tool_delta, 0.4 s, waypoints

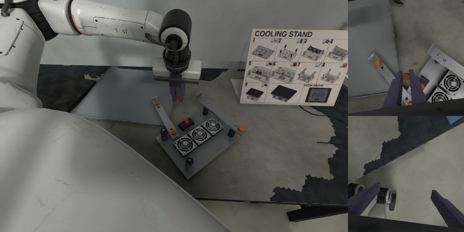R 431 306 -9, 0 100 0, 78 0 -62, 128. L 15 362 406, 4 96 28, 99 0 -14, 16. Base. Head 39 49. Camera 473, 0 75 66, 100 0 0

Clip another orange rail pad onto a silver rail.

R499501500 L500500500501500499484 B500500569 E500500
